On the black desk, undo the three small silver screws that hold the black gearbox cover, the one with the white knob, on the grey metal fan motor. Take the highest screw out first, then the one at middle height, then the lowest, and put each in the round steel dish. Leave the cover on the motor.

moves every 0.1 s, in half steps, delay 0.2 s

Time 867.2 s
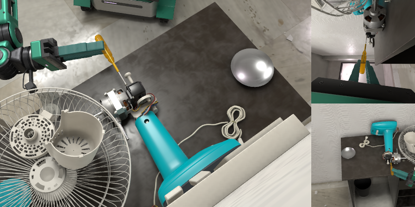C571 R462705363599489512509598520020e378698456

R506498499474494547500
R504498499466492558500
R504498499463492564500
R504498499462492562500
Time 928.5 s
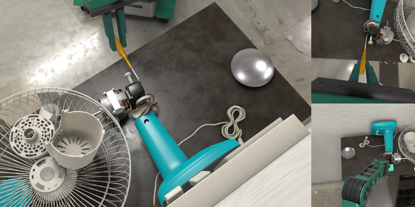C571 R469713367516593467413497450020e448590477

R498502502534502438500
R497500504535502436500
R497500504534502438500
R497500504532502442500
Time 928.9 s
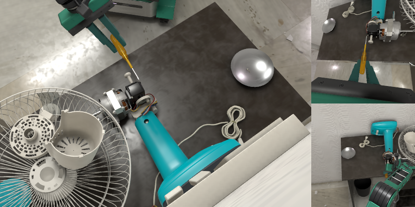C571 R470713368554584489422545456020e419606462

R497500504529502445500
R499498504527500449500
R499500504527500449500
R499502504529502449500e428728480
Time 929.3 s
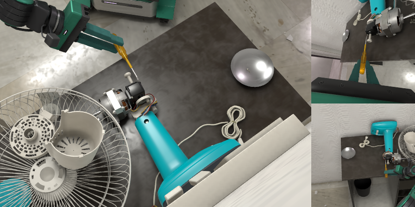C571 R470713368582557505446579471020e393638453

R499500504529504449500e448720495
R499498504529504449500e471714502
R501498504526502453500e499696504
R501498504524502459500
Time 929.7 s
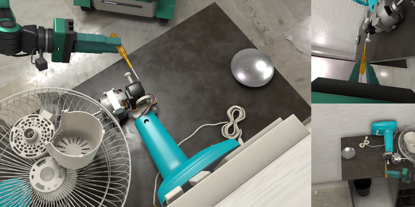C571 R470712368597523512478597490020e379675453

R501498504514502474500
R504498503
R506496501500500498500
hold
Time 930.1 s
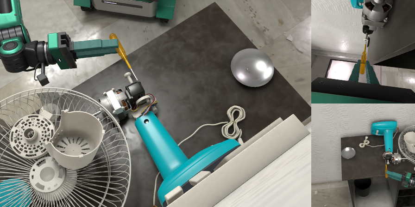C571 R470713368599498512502600503020e379694455

hold
R504496503
hold
hold
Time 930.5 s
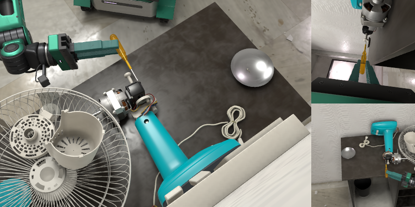C571 R470713367599497512502600504020e380695454

hold
hold
R502496502500498500500
hold
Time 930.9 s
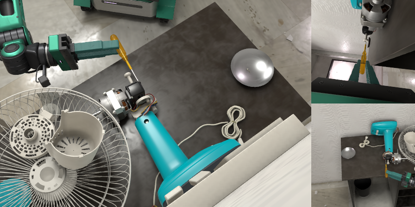C571 R470713367599497512502600504020e380695454

R504496503
R504494501
R506494499
R506496499
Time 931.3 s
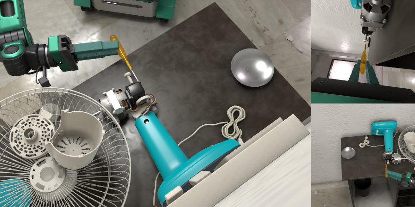C571 R470713367599497513502600504020e381696454

hold
hold
R508496499492500513500
R506496499484500526500
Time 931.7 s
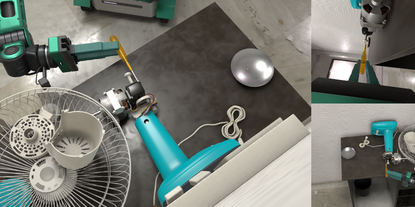C571 R470713366599497514502600504020e382696453

R508496499477500539500
R508496499472500547500e531380476
R506496499469500550500
R506496499469498550500
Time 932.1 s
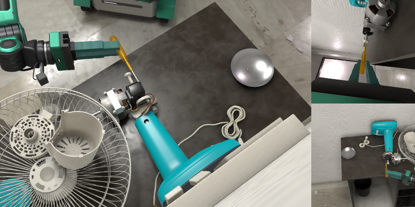C571 R470713366598514514487599495020e381682452

R506496497469498548500
R506496497469500548500
R504496497469500550500
R504496497469498552500
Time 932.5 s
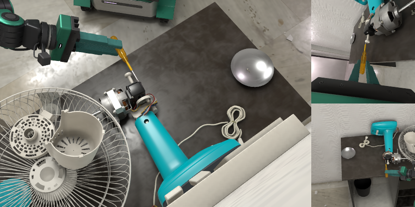C571 R470714367586550508453585475020e390645452

R503496496466498556500
R503496494462498560500
R503494494464496560500
R503494494462496562500e645432547
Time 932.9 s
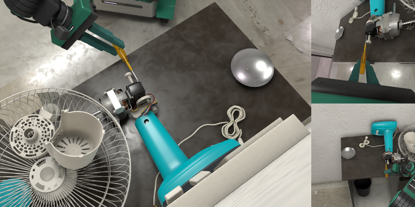C571 R470714367558581492424550458020e422605463

R503494494462496562500e637452546
R503494494462496560500
R503494494462496562500
R503492494462496562500
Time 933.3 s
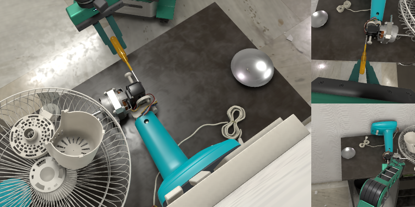C571 R470714366525593474414509450020e444592474

R503492494461496565500
R503492494461494565500
R503492494461494563500
R503492496463494564500
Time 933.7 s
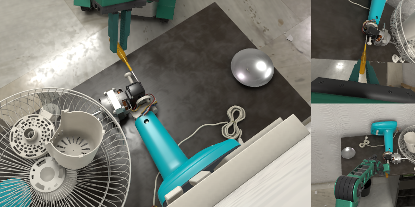C571 R469714366479582447424452455020e477591486

R503492496463496564500
R504492497463496564500
R504492497463496564500
R504492497464496562500
